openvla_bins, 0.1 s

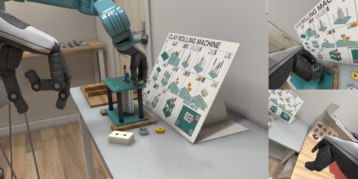R -137 19 420, 8 95 29, 99 -9 4, 24, tips 15 19 125, 15 74 125, 6 43 74. L 15 -31 928, 7 95 29, -37 29 -88, 33, tips 15 -23 124, 24 -71 125, 6 -71 125. Base. Camera 393, -8 -95 -29

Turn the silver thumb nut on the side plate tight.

128 128 128 128 128 128 66 128 128 128 128 128 128 128 128 128 128 128 128 128 127 128 90 128 128 128 128 128 128 128 128 128 128 128 128
